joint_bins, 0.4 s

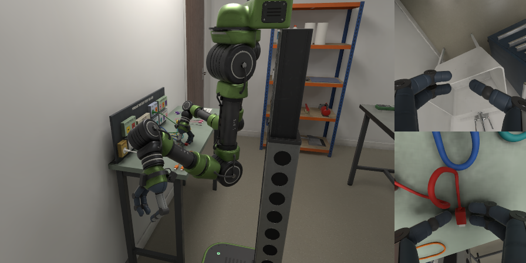R joints 33 2 97 41 -107 93, 418 -361 861, -10 4 -99, -41 -91 0, 26, tips 0 -22 129, 12 21 131, -12 21 131. L joints 43 -5 135 -53 -115 -100, 253 520 1052, 9 28 -96, -85 52 7, 27, tips 0 22 129, 12 -21 131, -12 -21 130. Torso joints 703. Base. Camera -27 1039 1544, 24 -90 -37, -97 -26 0

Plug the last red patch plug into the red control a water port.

128 128 128 128 128 128 25 128 135 128 128 120 128 128 124 128 128 128 128 128 128 128 54 128 128 128 128 128 128 128 128 128 128 128 128 128
